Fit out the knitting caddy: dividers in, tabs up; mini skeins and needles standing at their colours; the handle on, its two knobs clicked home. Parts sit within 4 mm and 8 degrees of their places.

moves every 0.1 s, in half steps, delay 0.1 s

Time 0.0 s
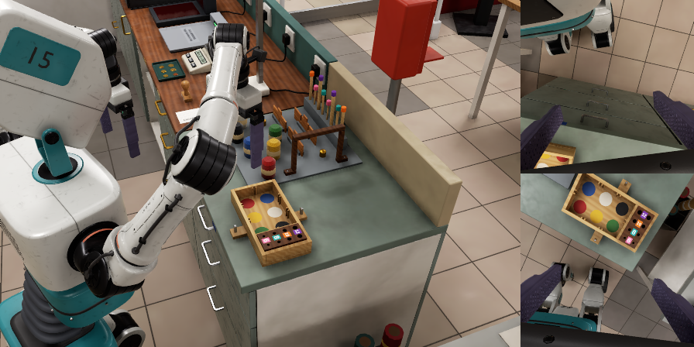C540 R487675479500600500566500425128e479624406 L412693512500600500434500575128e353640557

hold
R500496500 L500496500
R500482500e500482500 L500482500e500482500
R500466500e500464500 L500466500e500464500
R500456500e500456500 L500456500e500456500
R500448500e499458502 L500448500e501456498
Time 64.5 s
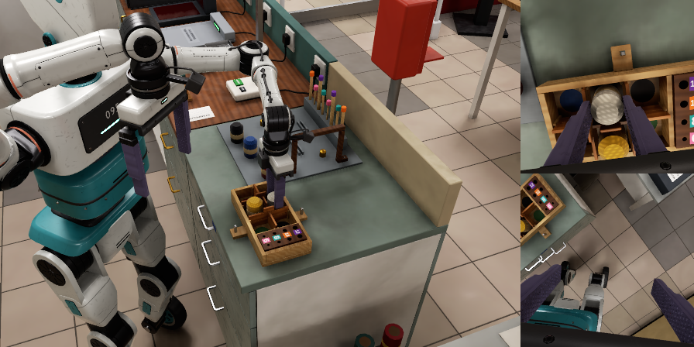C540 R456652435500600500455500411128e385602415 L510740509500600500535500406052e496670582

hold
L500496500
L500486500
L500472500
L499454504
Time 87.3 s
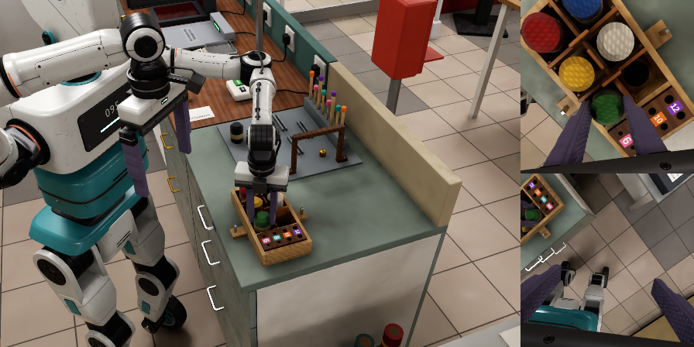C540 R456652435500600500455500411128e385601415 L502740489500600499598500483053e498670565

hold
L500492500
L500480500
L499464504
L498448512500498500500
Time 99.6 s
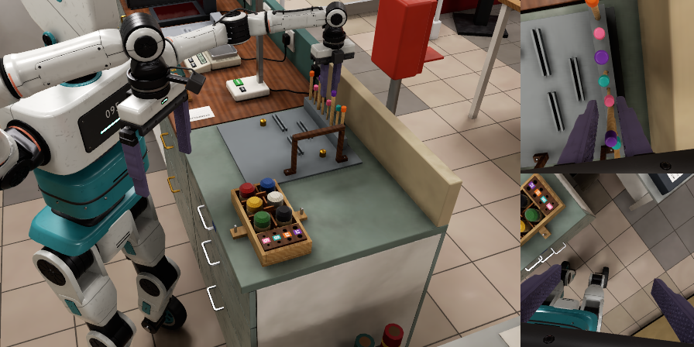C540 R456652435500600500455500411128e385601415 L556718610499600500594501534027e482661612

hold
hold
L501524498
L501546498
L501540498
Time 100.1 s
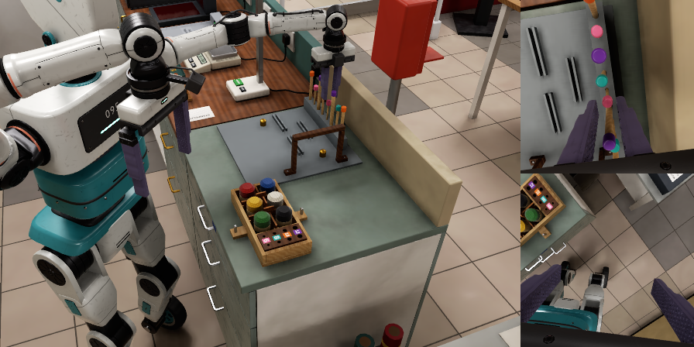C540 R456652435500600500455500411128e385601415 L557722610500600500594500534027e482661612

L503524500
L500510500
hold
hold
L500500500500500500473
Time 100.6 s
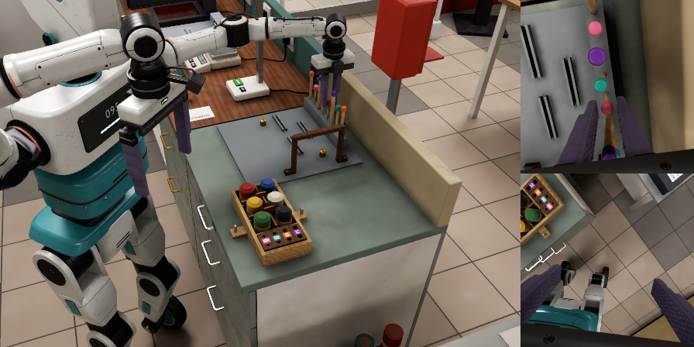C540 R456652435500600500455500411128e385601415 L557726610500600500594500534027e482663612

hold
hold
hold
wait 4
L501488498
L501474498
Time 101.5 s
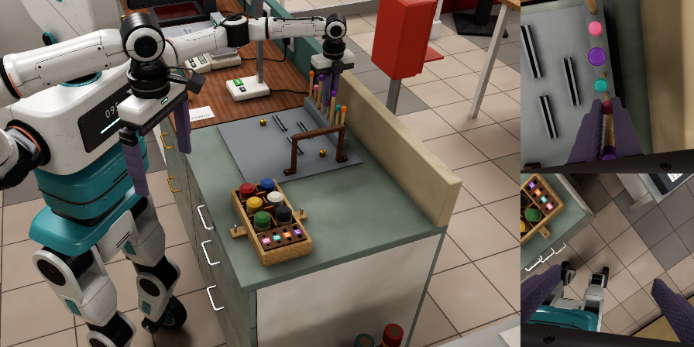C540 R456652435500600500455500411128e385601415 L557726610500600500594500534014e482663612

L500454500
L499436502
L497422497
L491422492
L474442478
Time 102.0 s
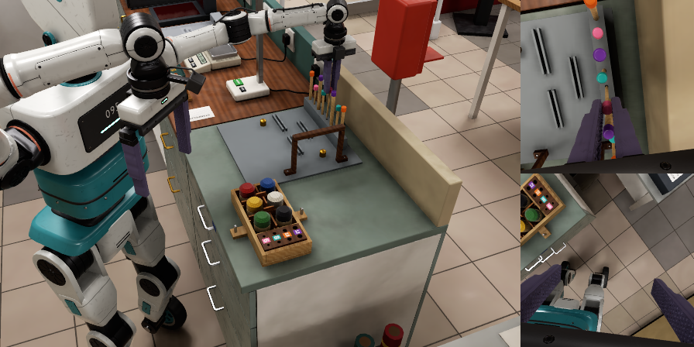C540 R456652435500600500455500411128e385601415 L557712610500600500594500534014e483659611

L456466462
L439486445e462504544
L429498432e461506543
L427502422
L430502416
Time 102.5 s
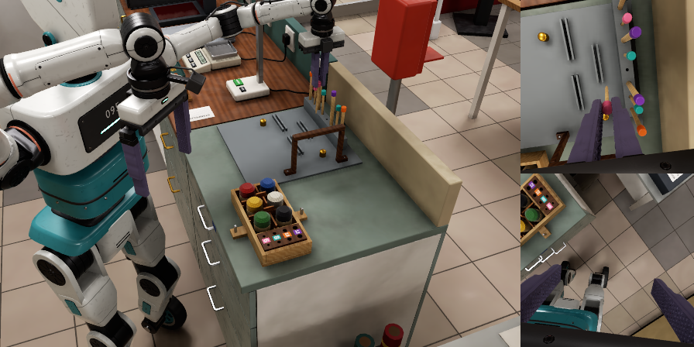C540 R456652435500600500455500411128e385602415 L544703598501600501594498534014e475658619

L435502413
L438502410
L440502407
L443502407
L447502405e522490477
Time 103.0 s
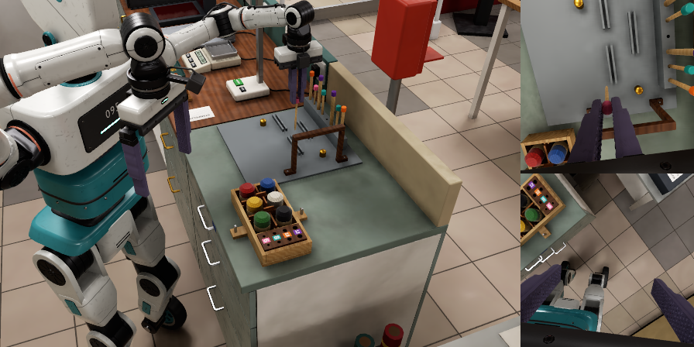C540 R456652435500600500455500411128e385601415 L526703574501600501594499534014e473660621

L451502403e529488469
L455500401e535486459
L459502400e540488450
L462500399
L464500398
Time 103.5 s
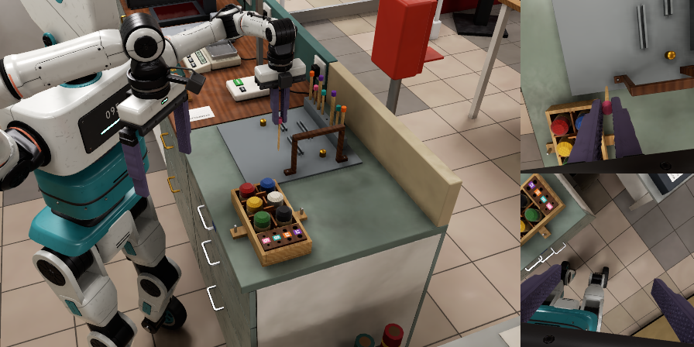C540 R456652435500600500455500411128e385602415 L513703548500600501594499535014e481657612

L468502399
L474502399
L479500395
L482500395e530484410
L486500396
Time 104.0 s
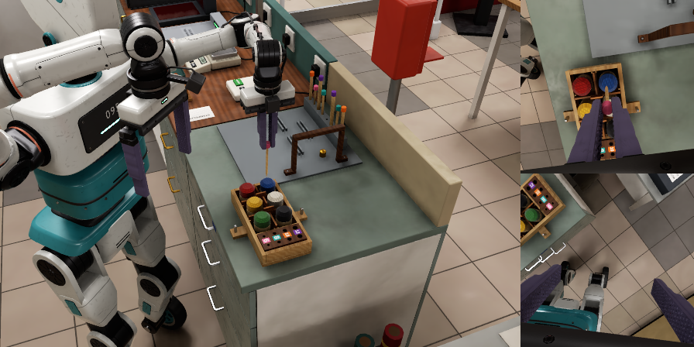C540 R456652435500600500455500411128e385602415 L505703519500600501594500534014e493654590

L490500394
L496502394
L503502395
L508508399
L510518406e491498408
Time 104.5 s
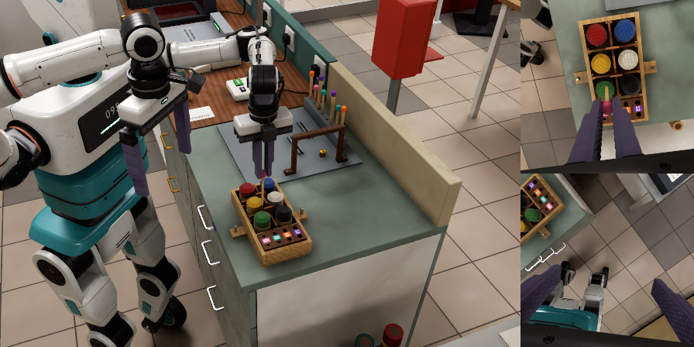C540 R456652435500600500455500411128e385602415 L502703490499600501594500534014e497651562

L513528419e488502424
L516532438
L511530462
L507524482
L504514495
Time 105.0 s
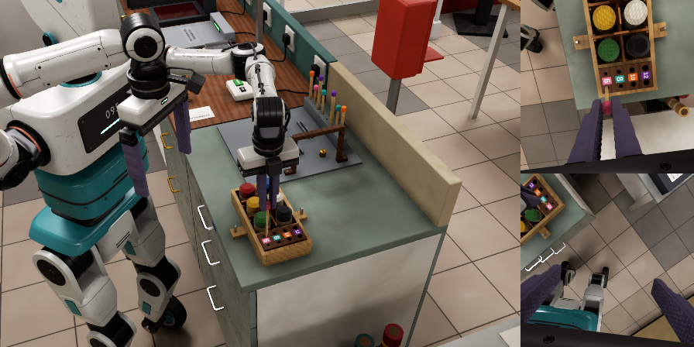C540 R456652435500600500455500411128e385602415 L505710470500600501594500534014e494653543

hold
hold
hold
L500498500498500499500
L500500500495500496500
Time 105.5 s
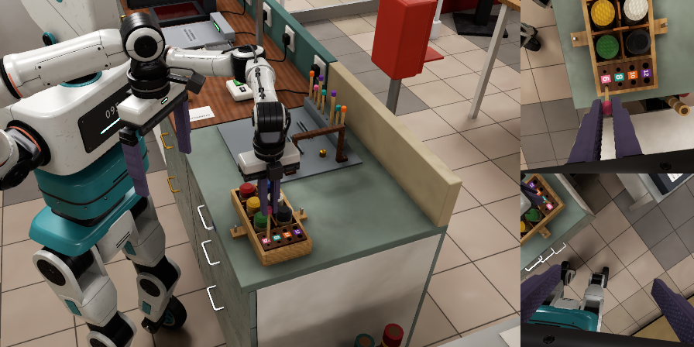C540 R456652435500600500455500411128e385602415 L505712469500600500594500534014e494654543

L500508500
L500516500
L501522498
L500526500
L499536502
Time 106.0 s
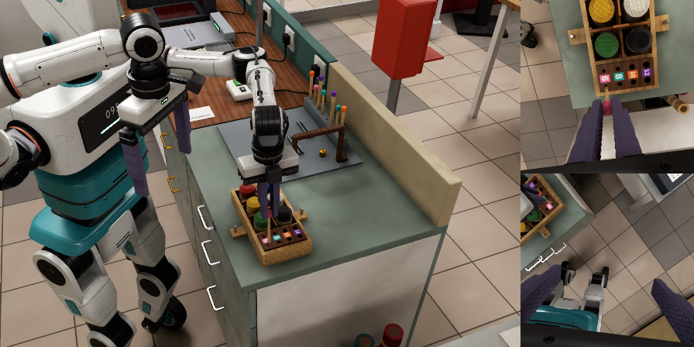C540 R456652435500600500455500411128e385602415 L506716469502600498594499534014e495656544

L500542500
L501538498
L500528500
L500514500
hold
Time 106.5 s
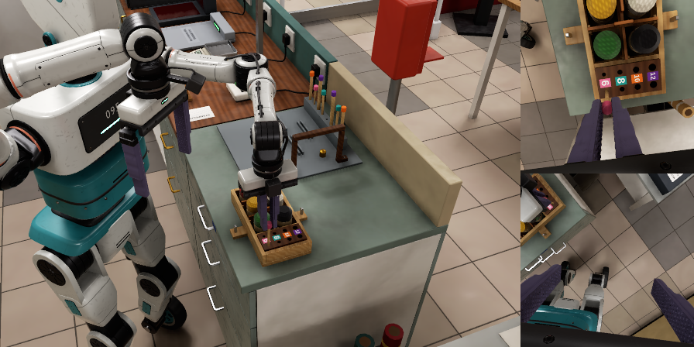C540 R456652435500600500455500411128e385602415 L506725469502600498594499534014e495661545

hold
L500500500500500500510
L500500500500500500508
hold
hold
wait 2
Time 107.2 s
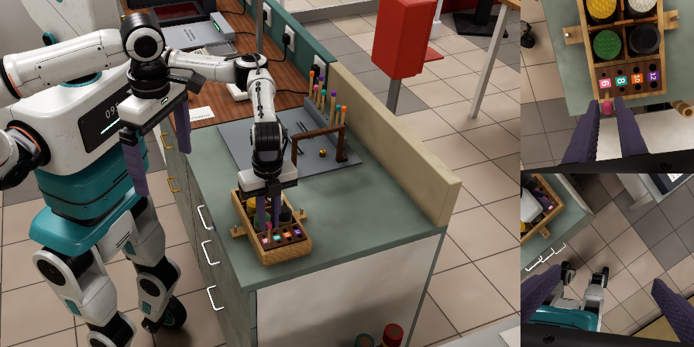C540 R456652435500600500455500411128e385602415 L506725469502600498594499534022e495661545

L500498500
L500488500
L499476502
L502460507e500474503
L506448518500500500505
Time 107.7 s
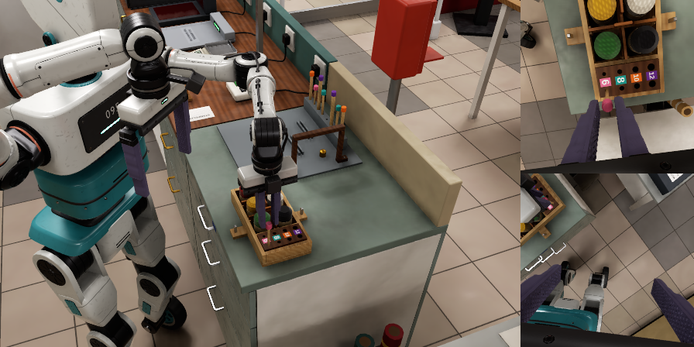C540 R456652435500600500455500411128e385602415 L505722469502600498594499534022e495660545

L511458543
L517474567
L524484589
L525490600502500501500
L525494603e499498594
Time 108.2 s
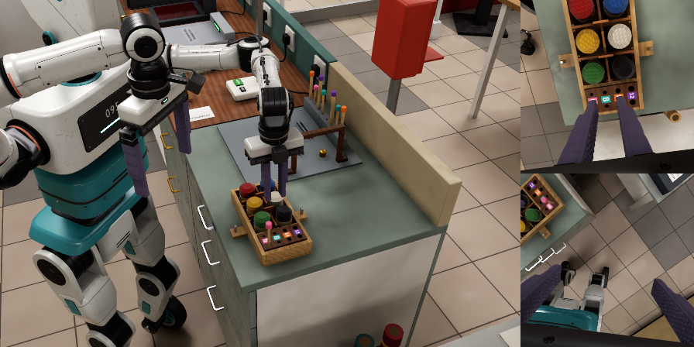C540 R456652435500600500455500411128e385601415 L510713486502600498594499534027e497656559

L525494603e493496591
L527492604502500501500e487498589
L527492604
L527492604
L526492601
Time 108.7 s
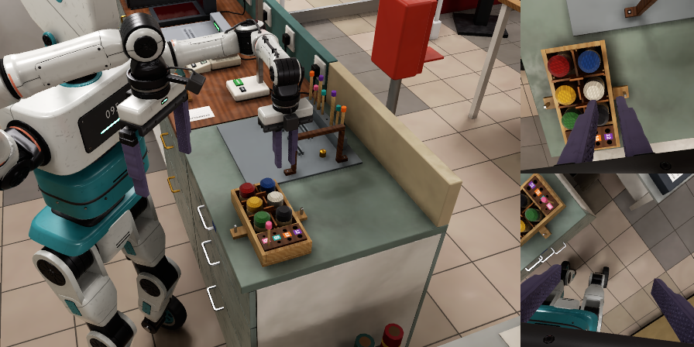C540 R456652435500600500455500411128e385602415 L517711515501600498594499534027e495656585

L526492601
L527492604
L527492604
L525492603502500501500e465502557
L525492603e464498551
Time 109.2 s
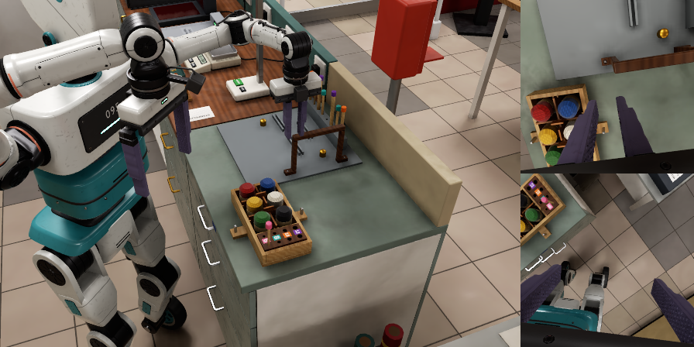C540 R456652435500600500455500411128e385602415 L525708544501600498594500534027e486658606

L527492604
L528492603503500500500
L528494603
L527494604
L527492604
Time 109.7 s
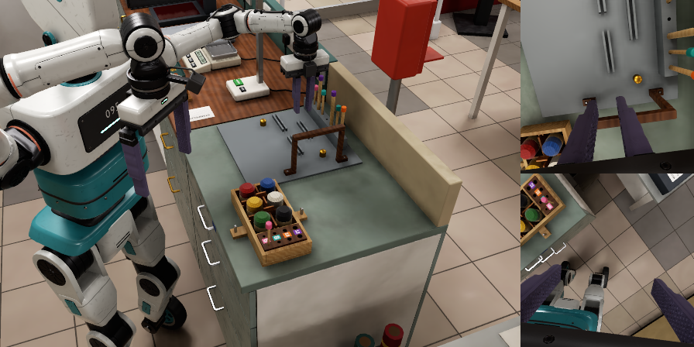C540 R456652435500600500455500411128e385601415 L532706573500600499594500534027e476659618

L525492603
L526492601
L528492603503500500500
L527492604
L528492603
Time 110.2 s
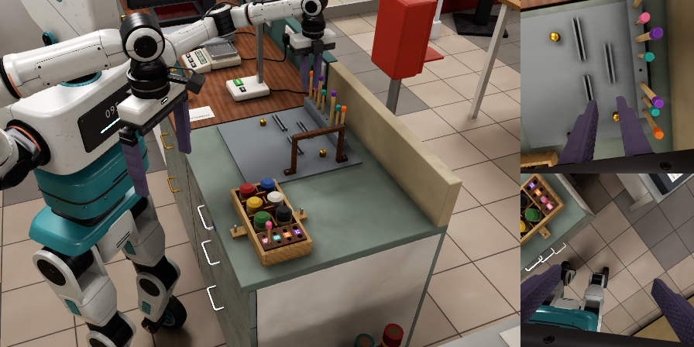C540 R456652435500600500455500411128e385601415 L540704602500600499594501534027e471660623

L528492603e511486491
L526492599
L526496593
L521516573503500500500
L515536550
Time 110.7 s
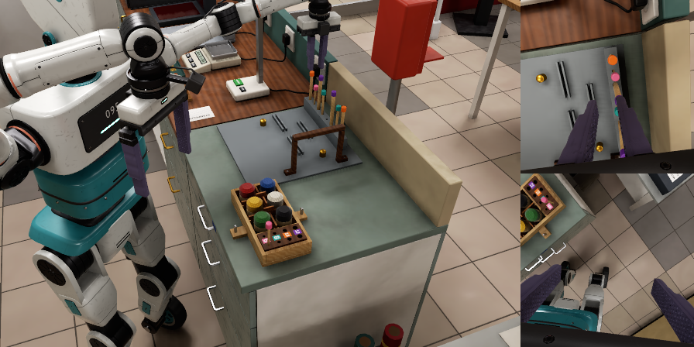C540 R456652435500600500455500411128e385601415 L546703629499600499594501534027e475657620

L509554526
L505562510
L503550503
L501532498
L500514497
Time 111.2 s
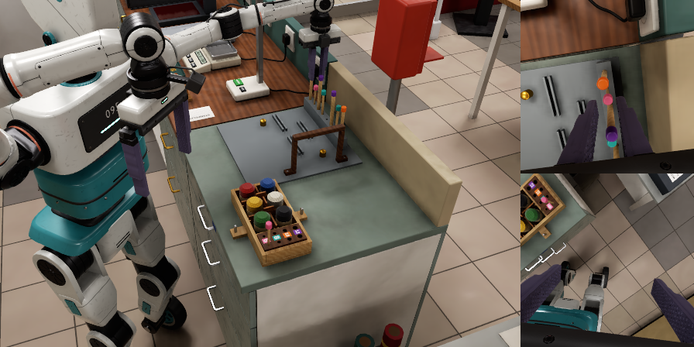C540 R456652435500600500455500411128e385601415 L548717634499600500594501534027e476660619

hold
hold
L503524500
L504546498
L503540500
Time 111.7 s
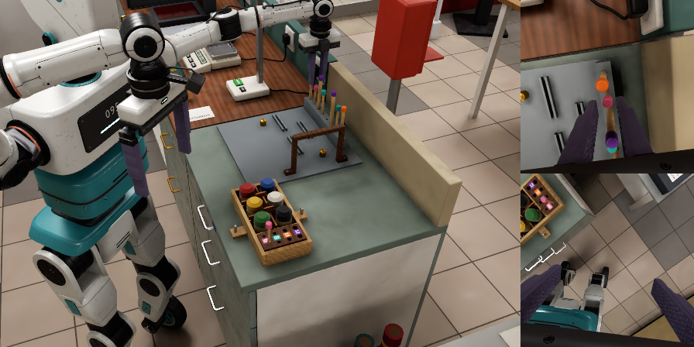C540 R456652435500600500455500411128e385601415 L548721634499600500594500534027e475662620

L500522500
L500510500
hold
hold
L501500498500500500473
hold
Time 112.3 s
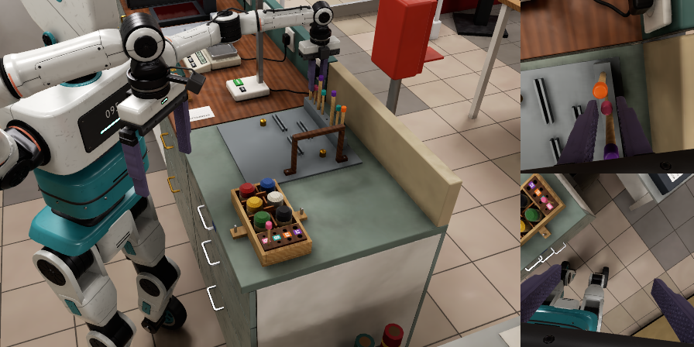C540 R456652435500600500455500411128e385601415 L548726634500600500594500534027e475663620

hold
hold
hold
hold
hold
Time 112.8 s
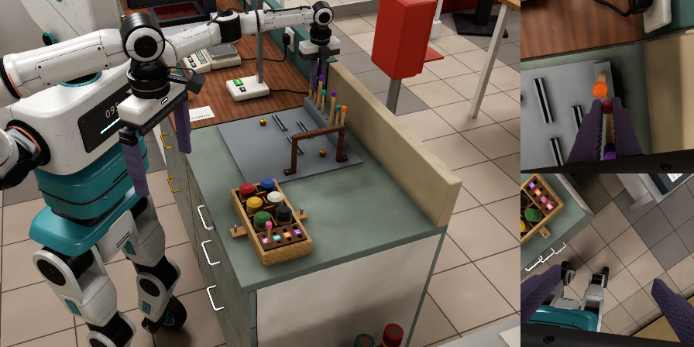C540 R456652435500600500455500411128e385601415 L548726634499600500594500534014e475663620

hold
L500488500
L500474500
L500454500
L500436500
L498422499
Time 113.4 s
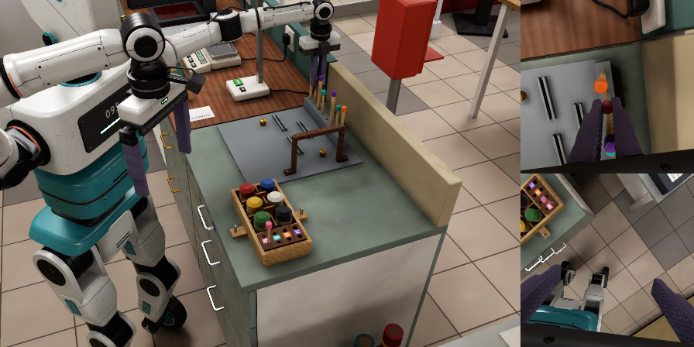C540 R456652435500600500455500411128e385601415 L548720634499600500594500534014e476662619

L495420493e502466491
L482438474e485478511
L470462456e471504528
L459484434e466516534
L455496414e464514533
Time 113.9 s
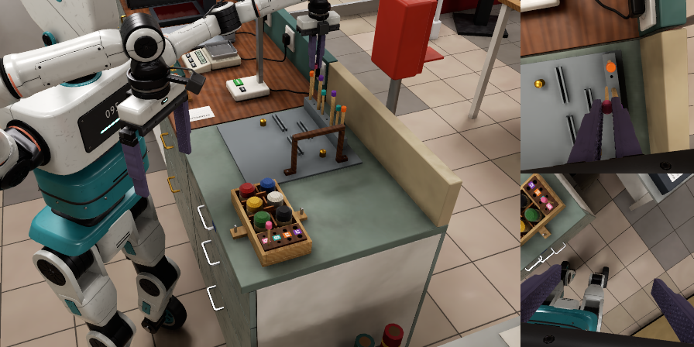C540 R456652435500600500455500411128e385601415 L545703628500600501594499534014e473657621

L457502403
L458502398
L461502398
L462504399
L465502396
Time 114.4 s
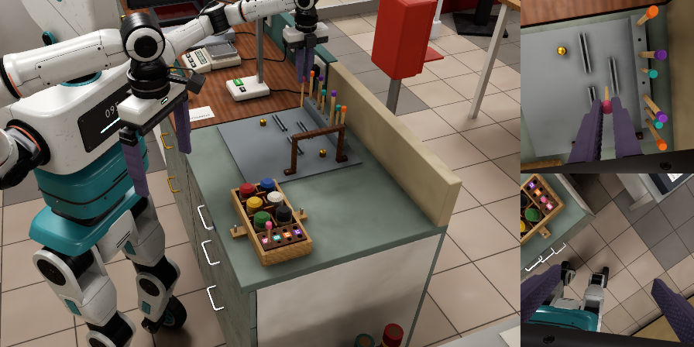C540 R456652435500600500455500411128e385601415 L533702603500600501594499534014e467660627

L465502394
L465502394
L468502396
L468502396e530486471
L468502396
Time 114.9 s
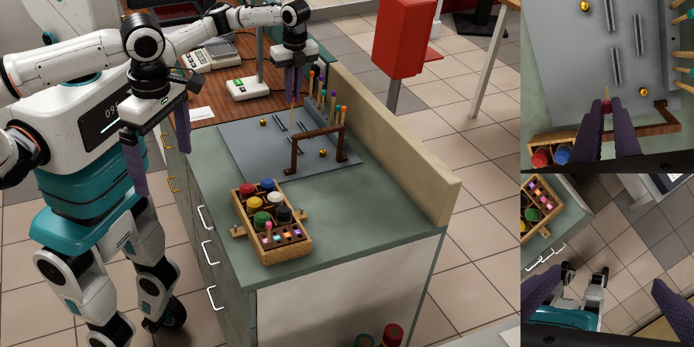C540 R456652435500600500455500411128e385601415 L524702575500600501594499534014e472660622

L470500396
L470502396
L472502397
L472502397
L472502397e540482432
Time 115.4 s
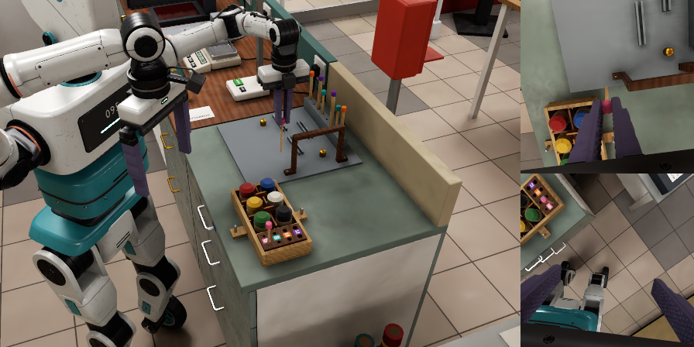C540 R456652435500600500455500411128e385601415 L515703546500600501594500534014e483656610

L475500397
L475500397
L475500397
L478500397
L479502395e520484409
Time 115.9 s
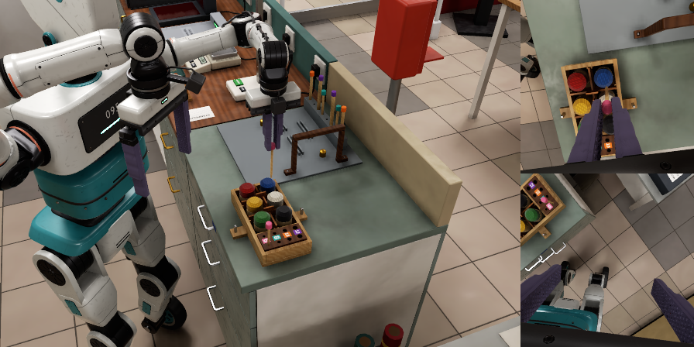C540 R456652435500600500455500411128e385602415 L508703517500600501594500534014e493652588

L482502395
L483500396
L488502400
L491508408
L497524429
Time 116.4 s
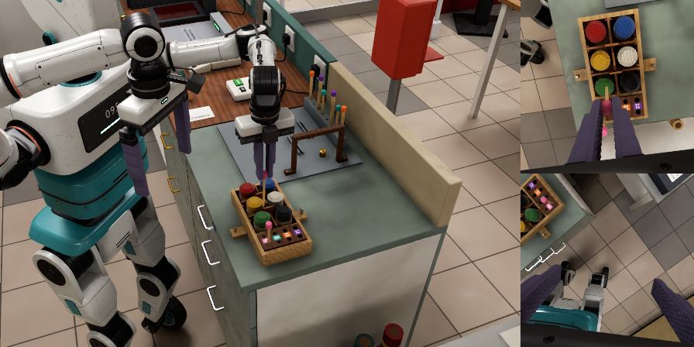C540 R456652435500600500455500411128e385601415 L503703488499600501594500534014e497650561

L503540450
L505538475
L502528494
L500514500
hold
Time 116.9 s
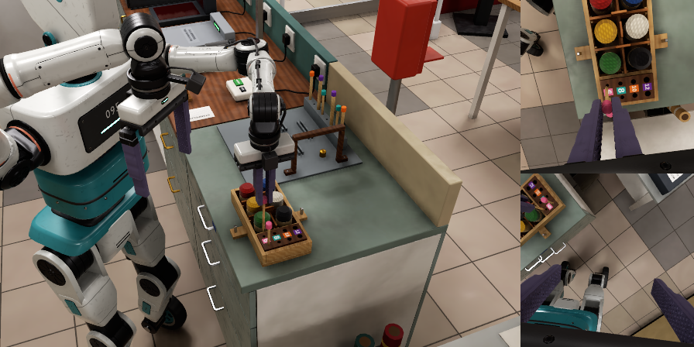C540 R456652435500600500455500411128e385601415 L503711477499600500594500534014e496653550

hold
L500508500500500497500
L500518500498500496500e501498508
L500524500e502504504
L500524500
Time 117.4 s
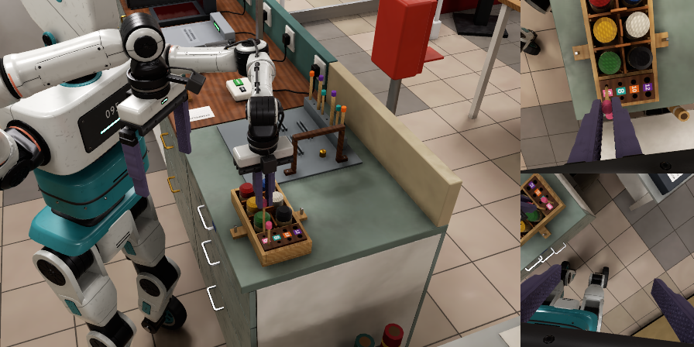C540 R456652435500600500455500411128e385602415 L503714477501600500594499534014e496654551

L500534500
L502542501
L500538500
L500528500
L500514500
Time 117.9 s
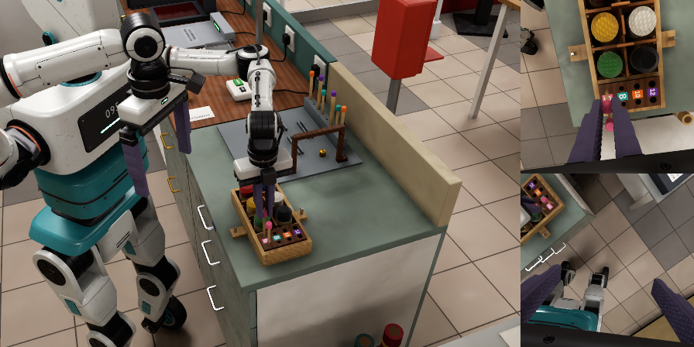C540 R456652435500600500455500411128e385601415 L503723477501600500594499534014e497659552

hold
L500500500
hold
L500500500500500500510
L500500500500500500508
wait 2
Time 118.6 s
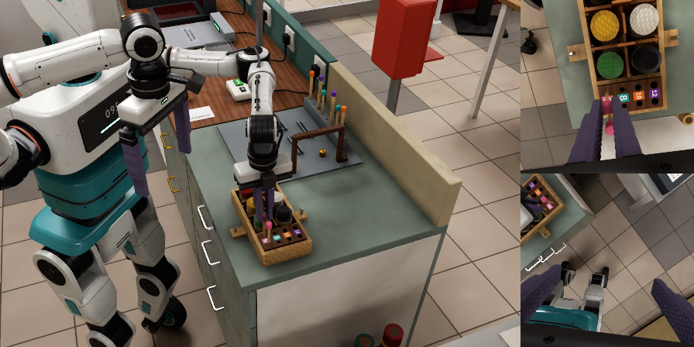C540 R456652435500600500455500411128e385601415 L503725477501600499594499534014e497660552

hold
hold
L500498500
L500488500
L502474501
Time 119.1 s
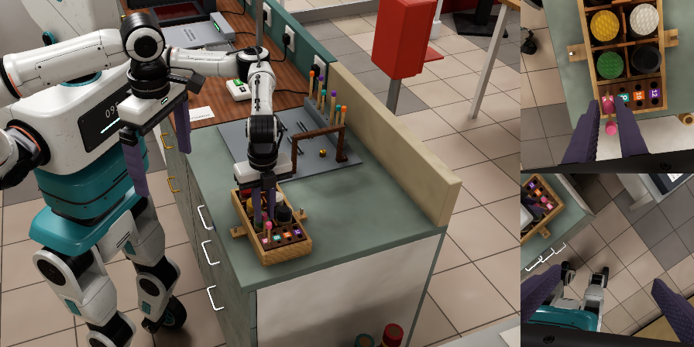C540 R456652435500600500455500411128e385601415 L503725477501600499594499534022e497660552

L505458507
L508450515500500500505
L519460537e501474535
L530476560
L540486579
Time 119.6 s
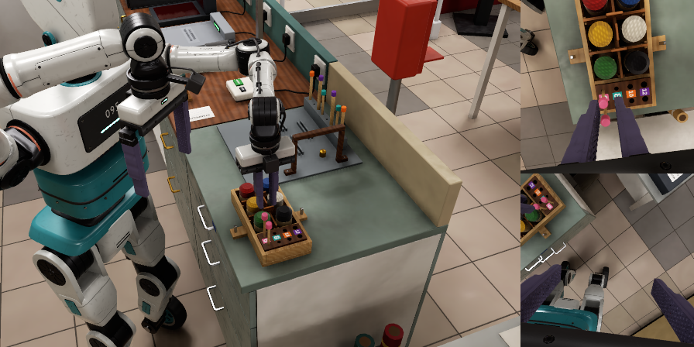C540 R456652435500600500455500411128e385601415 L505715481502600499594499534022e497654556

L544494587
L546496591
L546494591502500501500
L547494593
L547496593e484496568
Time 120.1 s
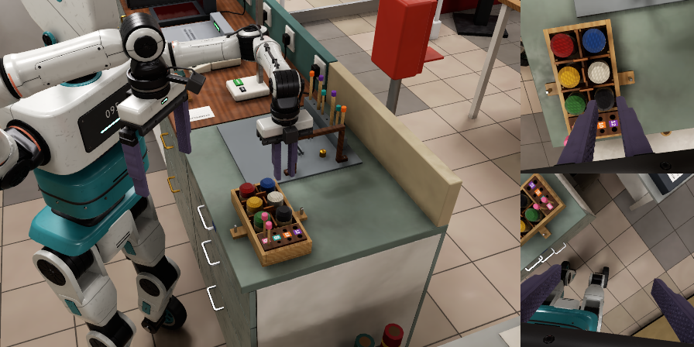C540 R456652435500600500455500411128e385601415 L517712505501600499594499534027e496655577

L546496591
L546494591
L547494593
L547494593
L547494590
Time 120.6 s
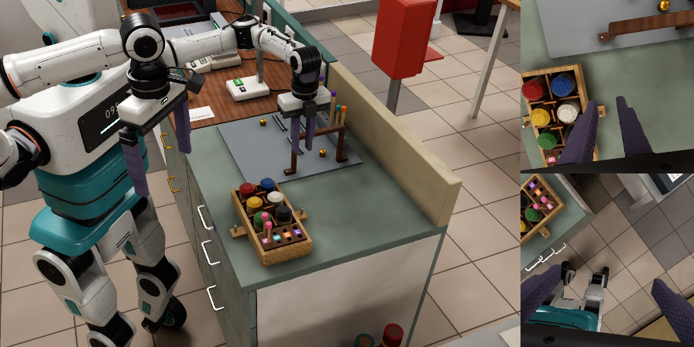C540 R456652435500600500455500411128e385602415 L530711530501600499594500534027e492656594

L547494590502500501500
L547494593e483494530
L547494593
L547494593
L546496591
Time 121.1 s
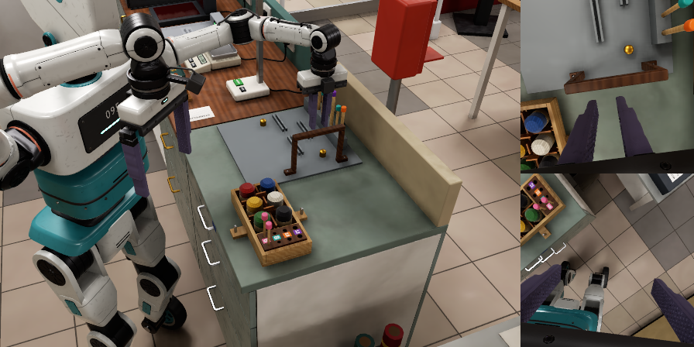C540 R456652435500600500455500411128e385602415 L543709556500600499594501534027e487656604

L546496591
L547494590
L547494590
L545496586
L538508569
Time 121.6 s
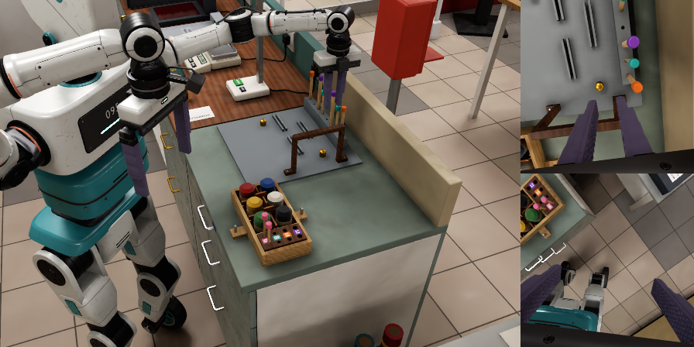C540 R456652435500600500455500411128e385602415 L556708582499600499594501534027e487656604

L528522550
L518528528
L510526513
L503514503503500500500e496498502
L500504500
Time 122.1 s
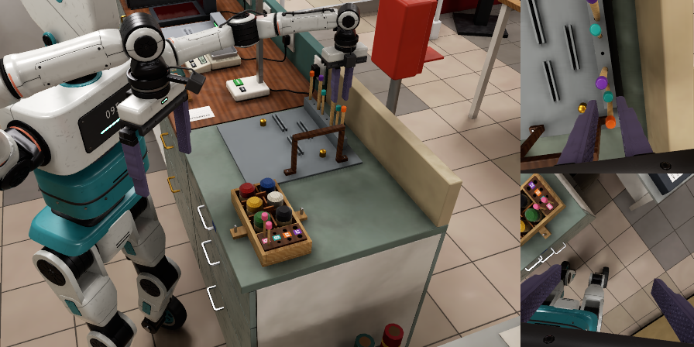C540 R456652435500600500455500411128e385602415 L562713594500600499594501534027e489657601

hold
hold
L500524503
L500546506
L502540504
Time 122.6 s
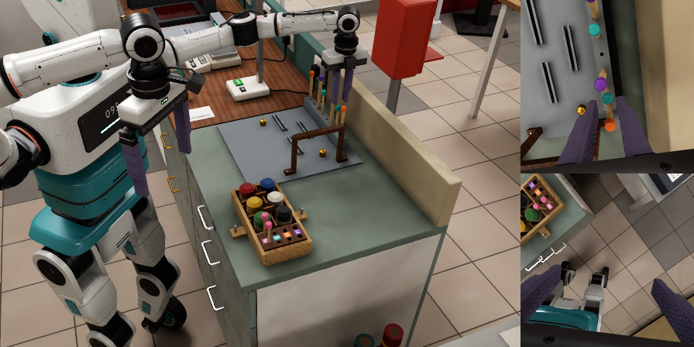C540 R456652435500600500455500411128e385601415 L562715594500600501594500534027e489658601

L502524501
L500510500
hold
hold
L500500500500500500473
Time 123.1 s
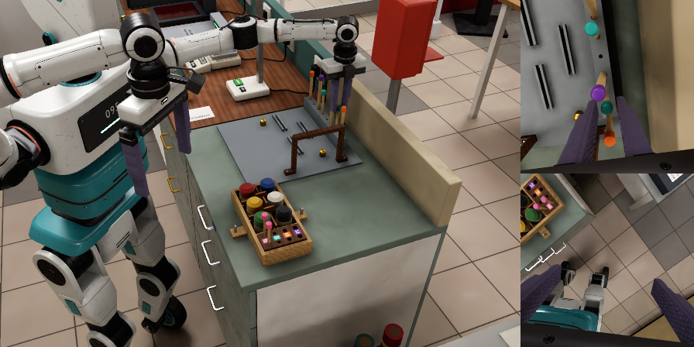C540 R456652435500600500455500411128e385601415 L563722595500600500594500534027e488660602

hold
hold
hold
hold
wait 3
L500488500
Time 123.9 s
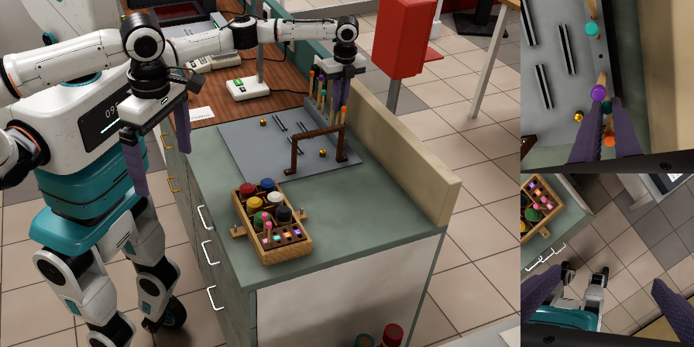C540 R456652435500600500455500411128e385601415 L563722595500600500594500534014e488660602

L500474500
L500452500
L498434499
L490428499
L477436499
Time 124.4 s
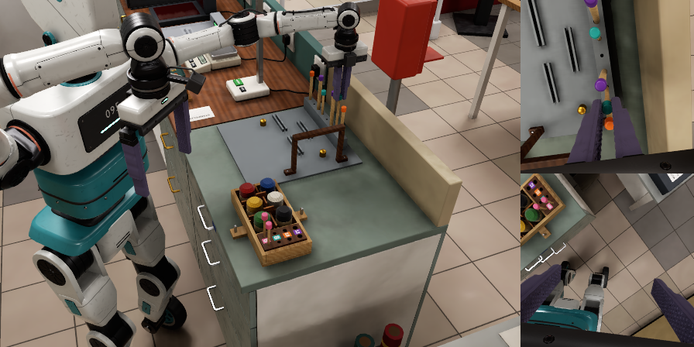C540 R456652435500600500455500411128e385601415 L562710595500600500594500534014e489656600

L450458497
L426480492
L410492479e444512575
L404496465e445510564
L407498449
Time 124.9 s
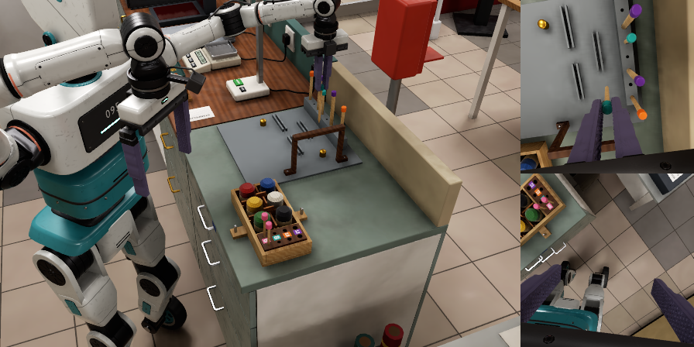C540 R456652435500600500455500411128e385602415 L545701591501600501594499534014e479656615

L413496436
L422498425
L431498415
L442498408
L448496403
